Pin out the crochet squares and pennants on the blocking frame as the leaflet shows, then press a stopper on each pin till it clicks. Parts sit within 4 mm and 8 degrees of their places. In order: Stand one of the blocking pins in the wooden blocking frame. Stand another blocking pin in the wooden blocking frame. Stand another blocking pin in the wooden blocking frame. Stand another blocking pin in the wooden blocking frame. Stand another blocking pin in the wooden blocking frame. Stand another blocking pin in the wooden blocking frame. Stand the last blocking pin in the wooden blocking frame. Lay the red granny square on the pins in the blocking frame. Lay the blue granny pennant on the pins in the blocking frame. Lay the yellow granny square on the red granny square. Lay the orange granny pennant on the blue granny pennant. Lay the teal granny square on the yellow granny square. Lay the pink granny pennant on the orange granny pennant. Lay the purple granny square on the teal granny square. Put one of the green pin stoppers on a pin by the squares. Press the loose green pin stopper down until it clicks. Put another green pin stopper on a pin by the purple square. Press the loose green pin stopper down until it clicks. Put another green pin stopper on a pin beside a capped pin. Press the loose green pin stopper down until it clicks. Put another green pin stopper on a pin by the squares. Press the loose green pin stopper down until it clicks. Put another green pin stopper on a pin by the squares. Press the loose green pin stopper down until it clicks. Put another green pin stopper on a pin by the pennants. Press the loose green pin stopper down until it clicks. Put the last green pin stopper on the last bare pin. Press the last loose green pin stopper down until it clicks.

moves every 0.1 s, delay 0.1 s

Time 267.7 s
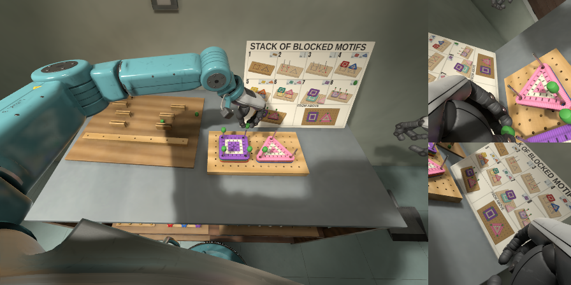C555 R638597316493599510450488586009t518530607i518564607m507543574e632543226 L527598336500600500405500469008t515465624i523441625m506443625e432550317 E514555

L500509500501500500500
L500508500t499493498m500503499
L500507500
hold
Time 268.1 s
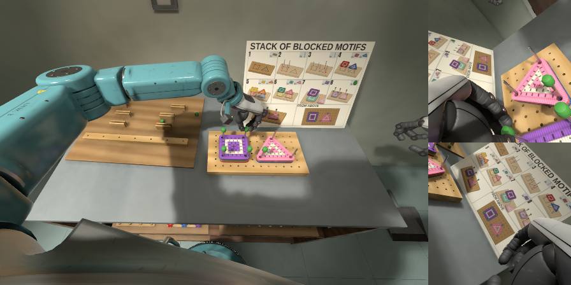C555 R638598316493599510450488586009t518530607i518564607m507543574e632544226 L527602336500600500405500469008t514465624i523441625m506443625e432552317 E514555

hold
hold
Lt501497499i500502499m500502499
Lt501500500i500500501m500501500
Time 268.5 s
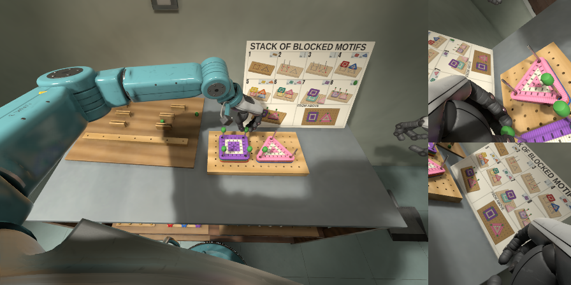C555 R638598316493599510450488586009t518530607i518564607m507543574e632544226 L527602336500600501405500469008t514465624i523441625m506443625e433552316 E514555

Lt500501500i500499500m500499500
Lt500501500i500498500m500498500
Lt500501500m500498500
hold
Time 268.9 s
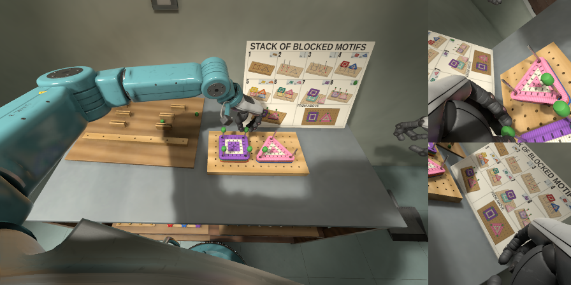C555 R638598316493599510450488586009t518530607i518564607m507543574e632543226 L527602336500600501405500469012t514467624i524439626m506441626e433552316 E514555

L499498500500500498500
L498495499501500495500m500498500
L498495499502500494500t501498501i500503500m501501500
L499497499t501496499i500503499m500503499
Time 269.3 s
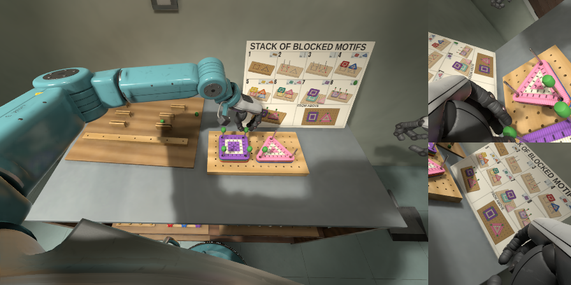C555 R638597316493599510450488586009t518530607i518564607m507543574e632543226 L527601336505600502405505468013t514467624i524439626m506439626e431553316 E514555

Lt501498500i500502500m500503500
Lt501498500i500501500m500501500
Lt501495499i500502500m500502499
Lt500501500i500501500m500501500
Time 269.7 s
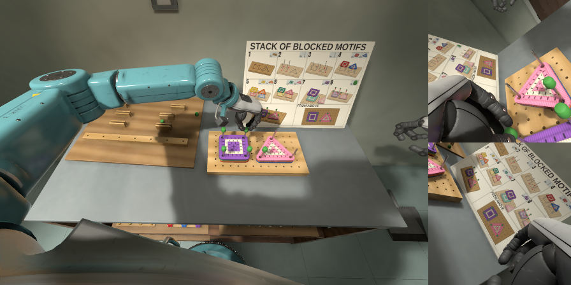C555 R638598316493599510450488586009t518530607i518564607m507543574e632543226 L527600336507600502405507469007t515464624i524442625m506442625e429553316 E514555

Lt500497499i500502499m500503499
Lt500494498i499504498m500504498
Li499503499
hold
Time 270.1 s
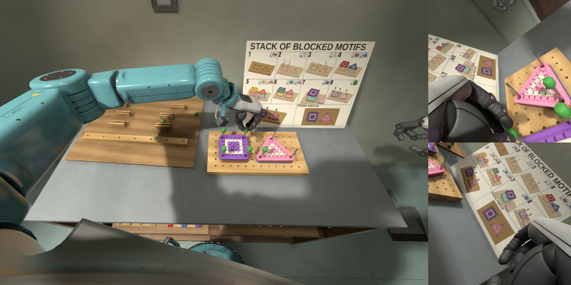C555 R638598316493599510450488586009t518530607i518564607m507543574e632543226 L527600336506600502405507469004t515462624i523444624m506443625e429553316 E514555

Lt500498499i500500501m500503499
L500503500t500494498i500502499m500505498
L499506500t501490497i499505498m499507497
L499509499t501489497e498501500
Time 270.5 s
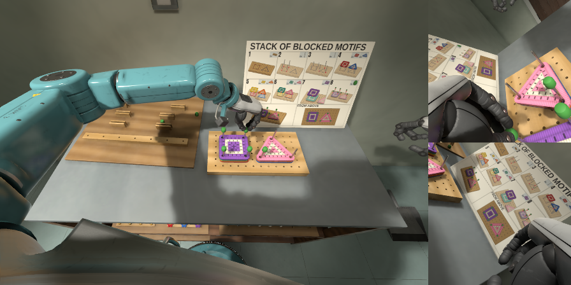C555 R638597316493599510450488586009t518530607i518564607m507543574e632544226 L527601336507600502405507469003t515462623i523444625m507443625e429553316 E514555

L498512499500500500500t501487495m499508496
L497514500500500499500t501491497m500505498
L496515500500500497500t500497499i500502500m501503499
L496514499500500497500t500499500i500502500m501502499
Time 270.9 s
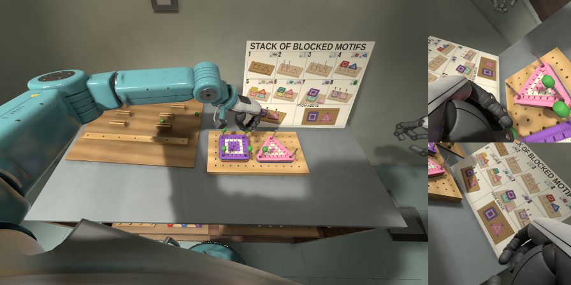C555 R638597316493599510450488586009t518530607i518564607m507543574e632543227 L527601336510599504406511469001t516459622i524443625m505444625e428554316 E514555

hold
hold
L498514500
hold
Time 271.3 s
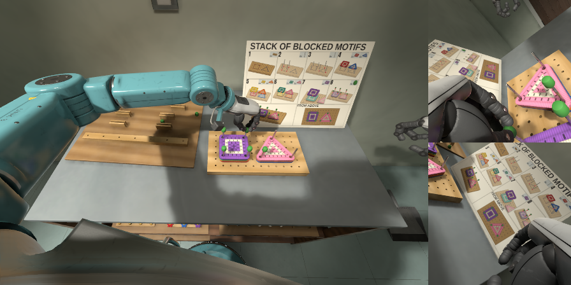C555 R638597316493599510450488586009t518530607i518564607m507543574e632544227 L527601336513599504406514469002t516459622i525441626m506443625e426555315 E514555

hold
L497510500499500501500
L498506500
L498503500500500500500
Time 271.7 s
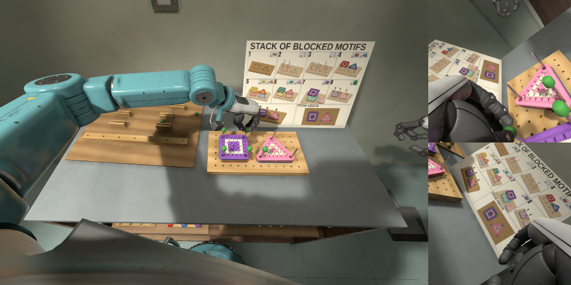C555 R638597316493599510450488586009t518530607i518564607m507543574e632543227 L526601336514599504406514469003t516460623i525441626m506443625e426555315 E514555

L499501500
L499501500
L500501500t500499500i499502499
Li500501500m500501500
Lt500501500i500499500m500499500
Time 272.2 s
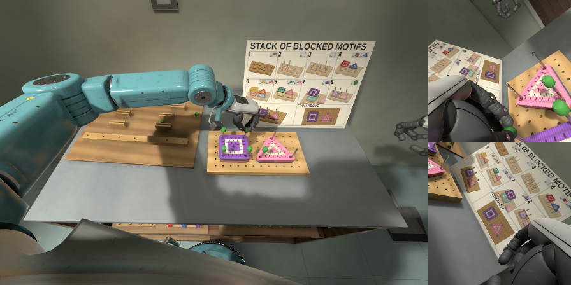C555 R638597316493599510450488586009t518530607i518564607m507543574e632543226 L526601336514599504406515469003t516460623i525442625m506443626e425555315 E514555

Li500498500m500498500
Lt500503500i500498500m500498499
Lt500503500i500497500m500497500
Lt500506500i500495500m500494500
